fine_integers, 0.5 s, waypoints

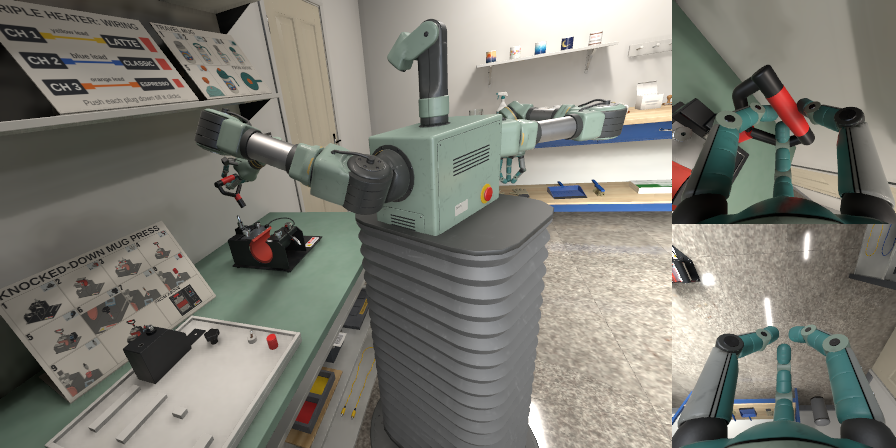R 104 -587 978, 0 0 -100, 100 -6 0, 14, tips 0 -15 147, 13 8 146, -13 7 146. L 705 261 1145, 81 40 -42, 37 21 91, 21, tips 0 25 147, 11 -10 144, -12 -9 144. Base. Camera -417 635 1372, 75 -54 -38, -63 -76 -15
10426,-58719,97803,-22840,-21545,14,1412,0,-1531,14689,1287,750,14641,-1296,749,14642,70520,26059,114500,11675,19241,12082,2079,0,2507,14706,1109,-972,14382,-1220,-937,14360,0,0,0

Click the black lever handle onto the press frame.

10421,-58681,97823,-22808,-21525,-14,1432,0,-1522,14688,1285,802,14705,-1289,801,14706,71451,25552,114467,11711,18860,12125,554,0,812,14004,1510,50,14273,-1613,-133,14314,20,-28,-2
